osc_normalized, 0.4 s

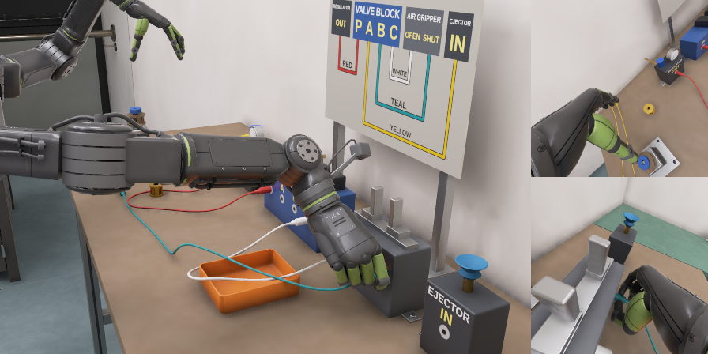R 698 -401 46, 32 5 -95, 18 -98 1, 4, tips 17 33 106, 18 59 108, 6 45 63, -11 43 56, -22 42 51. L 430 375 286, 0 0 -100, -100 0 0, 96, tips 15 12 123, 21 -106 124, 4 -106 125, -13 -107 122, -28 -104 102. Base. Camera 374 -1092 508, 21 91 -36, 97 -22 0

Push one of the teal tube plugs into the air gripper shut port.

[-0.097, -0.018, 0.186, 0.001, 0.017, 0.016, 0.68, 0.000, -0.029, -0.006, -0.005, 0.044, -0.006, 0.000, 0.001, 0.047, 0.003, -0.014, 0.045, 0.001, -0.016, 0.042, 0.000, 0.000, 0.000, 0.000, 0.000, 0.000, -1.00, 0.000, 0.000, 0.000, 0.000, 0.000, 0.000, 0.000, 0.000, 0.000, 0.000, 0.000, 0.000, 0.000, 0.000, 0.000, -0.001, 0.000, -0.001]
